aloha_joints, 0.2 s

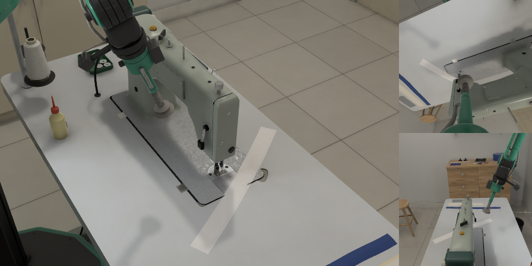R joints -8 4 70 85 63 11 -83, 445 104 195, 25 20 -95, -51 86 5, 40. Torso joints 887. Camera 704 -716 864, -17 74 -65, 98 22 0
[-0.148, 0.063, 1.230, 1.476, 1.106, 0.184, -1.451, 1.00, 0.887]

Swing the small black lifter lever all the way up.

[-0.127, 0.010, 1.592, 1.122, 1.235, 0.239, -1.701, 1.00, 0.887]
